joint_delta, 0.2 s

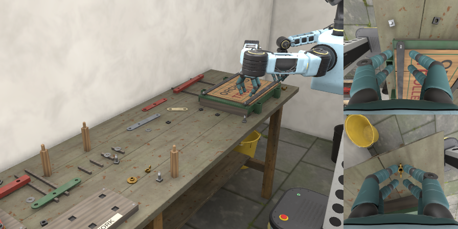R joints 75 76 -88 116 -99 80 61, 409 -321 862, 0 0 -100, -94 35 0, 8, tips 18 -12 131, 19 12 131, -19 12 131, -19 -12 131. L joints 99 56 -98 125 -87 87 68, 385 176 947, 0 0 -100, 100 -1 0, 32, tips 18 24 131, 19 -24 131, -19 -24 131, -19 24 131. Torso joints 673. Base. Camera -288 1703 1593, 54 -73 -42, -80 -59 -1

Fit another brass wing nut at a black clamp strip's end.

R486496492493487481499501i500500500r500500500 L500500500500500500500499i500500500m500500500r500501500
